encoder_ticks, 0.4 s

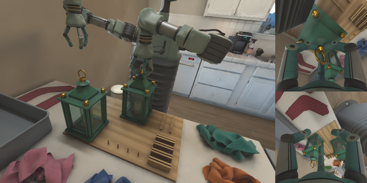R joints 127 69 -100 116 -118 135 62, 368 -371 360, 0 0 -100, -44 90 0, 63, tips 0 -40 147, 34 20 147, -34 19 147. L joints 94 14 -76 117 -125 127 124, 366 2 276, 0 0 -100, 43 90 0, 19, tips 0 18 132, 15 -9 132, -16 -8 132. Torso joints 393. Base. Camera 963 186 530, -83 -27 -50, -36 93 9
3494,2836,912,3363,708,3590,2754,63,0,-40,147,34,20,147,-34,19,147,3120,2202,1188,3375,627,3496,3456,19,0,18,132,15,-9,132,-16,-8,132,393,0,0,2048

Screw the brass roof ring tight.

3495,2835,912,3362,708,3591,2754,63,0,-40,147,34,20,147,-34,20,147,3184,2215,1115,3372,727,3377,2851,4,0,14,130,8,-4,127,-7,-4,127,393,0,0,2048
